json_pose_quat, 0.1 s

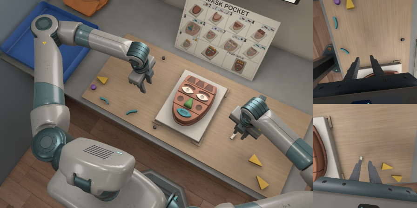R 506 -247 84, 0 0 -100, -25 -97 0, 25. L 495 198 125, 1 0 -100, 100 0 1, 41. Base. Camera 66 -211 1264, 30 26 -92, 51 -86 -8
{"right": {"position": [0.506, -0.247, 0.084], "rotation": [0.001, 0.992, -0.124, -0.002], "gripper": 0.025}, "left": {"position": [0.495, 0.198, 0.125], "rotation": [0.004, 0.707, 0.707, 0.002], "gripper": 0.041}, "base": [0.000, 0.000, 0.000]}

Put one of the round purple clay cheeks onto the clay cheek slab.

{"left": {"position": [0.468, 0.277, 0.107], "rotation": [0.000, 0.707, 0.707, 0.002]}}
